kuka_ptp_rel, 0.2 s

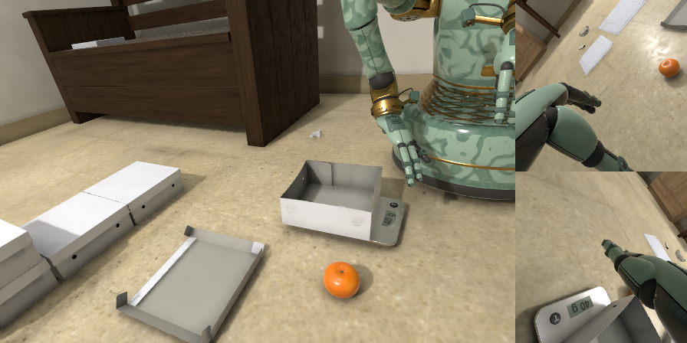R joints 109 18 0 138 -25 58 -30, 287 -155 122, -1 0 -100, 87 50 -1, 23, tips 50 85 64, 22 117 86, 4 124 91. L joints 130 2 61 120 78 64 -60, 349 -14 283, 0 0 -100, -100 0 0, 81, tips 13 10 103, 18 -89 104, 3 -90 105. Torso joints 6. Camera 915 -94 456, -73 -50 -47, -51 85 -13

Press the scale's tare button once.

R: GRIP(0.0)
R: SET_thumb({thumb_x -10.0, thumb_y -22.2, thumb_z 8.8})
R: SET_index({index_x -4.7, index_y -52.7, index_z 14.9})
R: SET_middle({middle_x 0.0, middle_y -71.3, middle_z 0.5})
